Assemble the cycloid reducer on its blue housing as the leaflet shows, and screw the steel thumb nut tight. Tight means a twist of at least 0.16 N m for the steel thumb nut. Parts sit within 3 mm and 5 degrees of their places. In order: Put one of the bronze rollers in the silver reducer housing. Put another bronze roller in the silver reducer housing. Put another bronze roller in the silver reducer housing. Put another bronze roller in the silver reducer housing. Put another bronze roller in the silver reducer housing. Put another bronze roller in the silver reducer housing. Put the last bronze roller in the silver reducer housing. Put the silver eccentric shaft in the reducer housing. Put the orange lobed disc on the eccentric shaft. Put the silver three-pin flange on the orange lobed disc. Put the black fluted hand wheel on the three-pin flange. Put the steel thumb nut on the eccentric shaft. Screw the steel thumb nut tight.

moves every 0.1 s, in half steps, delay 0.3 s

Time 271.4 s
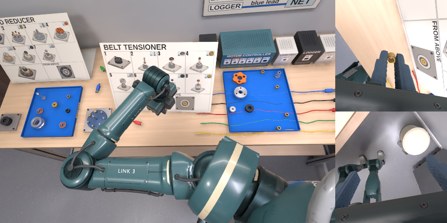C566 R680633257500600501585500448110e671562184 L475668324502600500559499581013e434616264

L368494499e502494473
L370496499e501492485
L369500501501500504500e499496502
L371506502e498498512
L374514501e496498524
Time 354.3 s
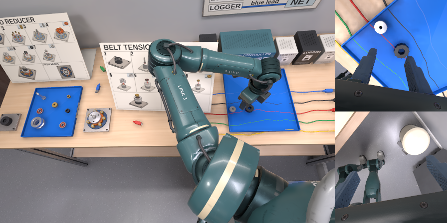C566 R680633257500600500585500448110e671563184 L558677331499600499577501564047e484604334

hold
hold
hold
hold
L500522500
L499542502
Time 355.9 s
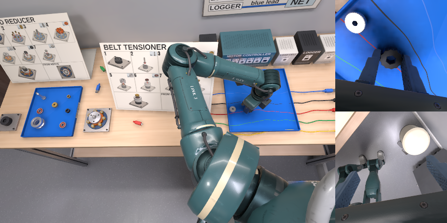C566 R680633257500600500585500448110e671563184 L564693333500600499577500564034e494612337

L462448494e457466490
L436434490e427466478
Re501500498 L413428488500496500500e403472462
L399432486499494502500e391478447
L389442487497494501500
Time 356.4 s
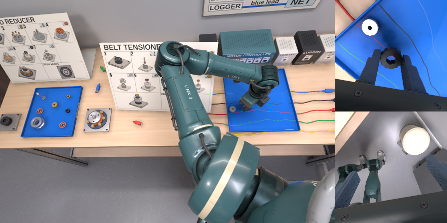C566 R680633257500600500585500448110e671563184 L556682332500600500577500564033e484606334

L382454489497492501500
L375470489499490502500
L373484490499490502500
L372494494499492502500
L371502496499492502500e432530368
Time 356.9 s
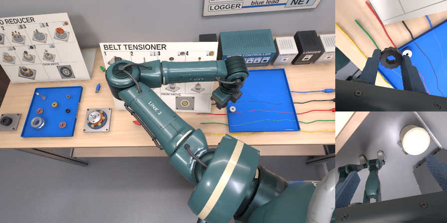C566 R680633257500600500585500448110e671563184 L529668329501600499573500569033e459604319

L369506495499490502500
L373508496500490500500
L368506497499490502500e477516383
L370504497499492502500e489514399
L372498500501492503500e495508412
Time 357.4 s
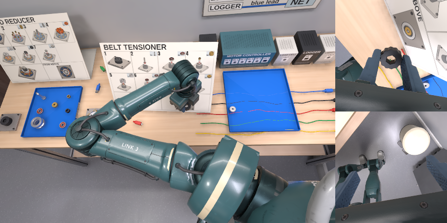C566 R679633257500600500585500448110e671563184 L495668327501600499567500575033e437610284

L370494499501490503500e500504429
L371492502499490502500e501500446
L369492501499490502500e503500465
L369494501499490502500e502496475
L371500502499492502500e501498492
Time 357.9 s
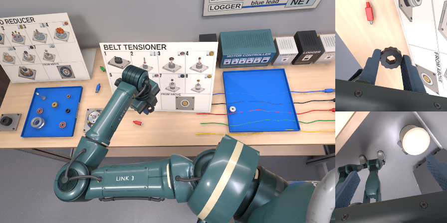C566 R680633257500600500585500448110e671563184 L460668326501600500560499580033e434613257

L371508502499492502500e500500500
L375516503502492501500e499500510
L386526502502494501500e498500518
L398530502501496503500e498502525
L417532502e499508529
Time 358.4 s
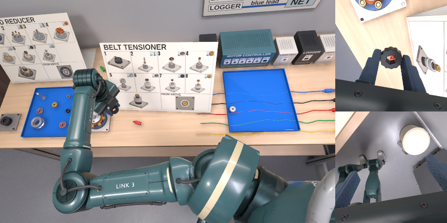C566 R680633257500600501585500448110e671563184 L425668326501600499553500585033e434613252

L436532502
L459528503
L476520503
L491510503
L497504501
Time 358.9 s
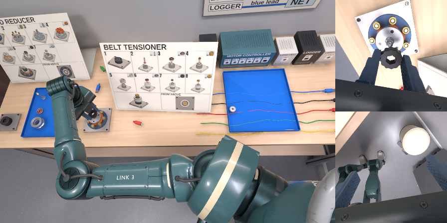C566 R680633257500600501585500448110e671563184 L402676326501600500551499586033e434615258

hold
hold
L500508500498498499500
L499516502
L501514503
L502510501
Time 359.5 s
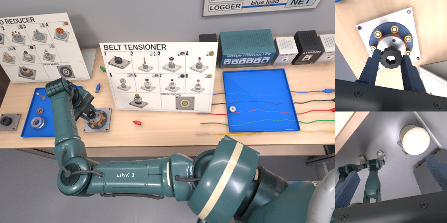C566 R680633257500600500585500448110e671563184 L400678326500600500551500586033e434615260

L500508500
L500508500
L500508500
L500510500
L500510500
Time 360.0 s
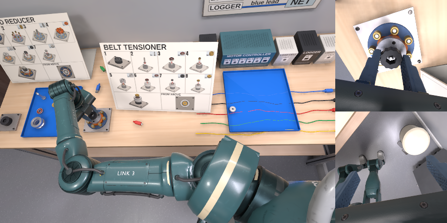C566 R680633257500600500585500448110e671563184 L400681326501600499550500587033e434616261

L500510500
L500506500
hold
hold
hold
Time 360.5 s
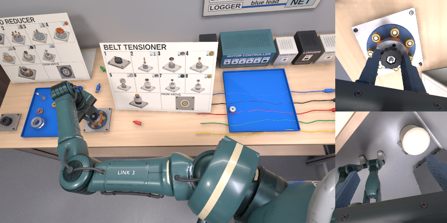C566 R680633257500600500585500448110e671563184 L400684326501600499550500586033e434617262

L500502500500500500510
L500502500500500500509
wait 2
L500496500
L502484501
L506472500e498494493
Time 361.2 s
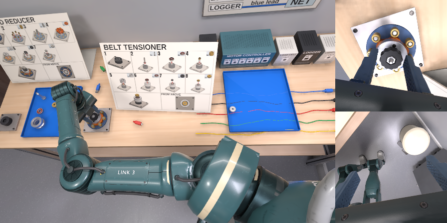C566 R680633257500600500585500448110e671563184 L400684326500600499550500586042e434617262

L528460499e500496481
L553454498500498500495
L584454500500496500500
L609460500501494498500e500492466
L620470499501492498500e502502475
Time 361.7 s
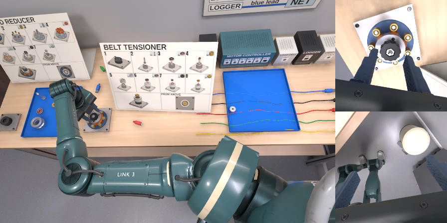C566 R680633257500600500585500448110e671563184 L403679326500600499550500586042e434616259

L626482499498488499500e501500484
L628492502498488499500e500500500
L628500500499488497500e499504508
L628502502501486498500e498506518
L630504501501486498500e498502533
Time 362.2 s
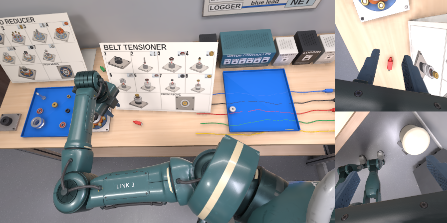C566 R680633257500600500585500448110e671563184 L435669326500600500543501590037e434614252

L631504499499488497500e497500547
L632502497499488497500e499502561
L630500496501486498500e503500575
L628496496501486498500e507490589
L628494494500488500500e514484606
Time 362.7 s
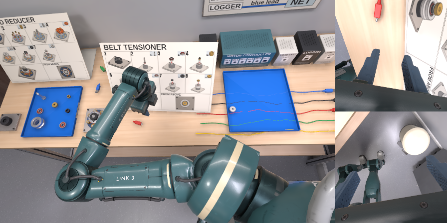C566 R680633257500600500585500448110e671563184 L470670326500600499532501595037e434614262

L628494494500488500500e526478620
L630494494499488497500e545472633
L632498497499488497500e564468639
L627506504501488498500
L622518513501488498500
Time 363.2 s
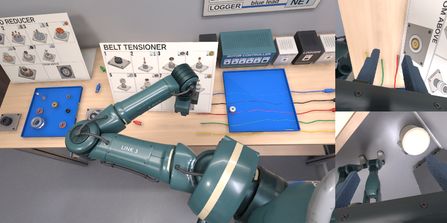C566 R680633257500600500585500448110e671563184 L501668325500600500521500598037e437611285

L609532521500490500500
L596542527500492500500
L575544529
L555542526
L533534521e535502522
